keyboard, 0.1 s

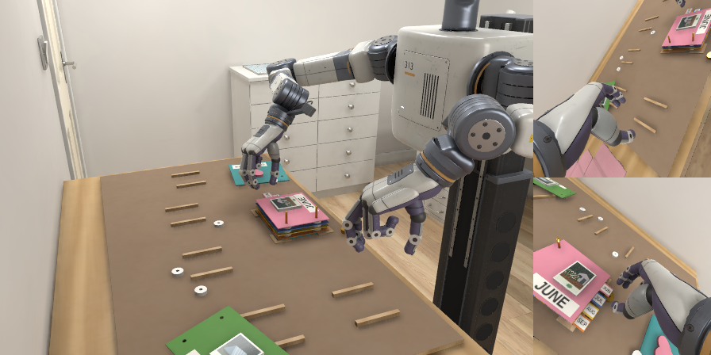R -15 452 1056, 6 98 -16, -86 -3 -51, 34, tips 15 22 125, 24 71 125, 6 72 125, -10 40 66, -21 39 60. L 174 371 622, 0 100 0, 97 0 -25, 58, tips 15 -10 124, 23 -83 125, 6 -83 125, -10 -40 66, -21 -39 60. Base. Camera 518, -1 39 92, 100 2 0

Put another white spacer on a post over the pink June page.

R> f1
